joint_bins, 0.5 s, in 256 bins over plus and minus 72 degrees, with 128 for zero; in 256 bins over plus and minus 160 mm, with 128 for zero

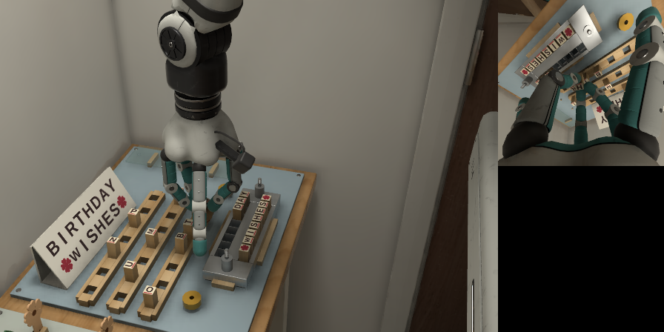R joints 19 37 116 1 27 -22, 498 -152 90, 0 1 -100, 100 3 0, 11, tips 0 -14 146, 102 -33 138, 7 10 146, -8 12 147, -101 -33 138. Torso joints 769. Base. Camera 235 445 597, 25 -78 -57, -95 -31 0

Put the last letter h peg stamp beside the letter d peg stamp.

138 127 132 128 125 82 0 128 128 128 128 128 128 128 128 128 128 128 128 128 128 128 128 128 128 128
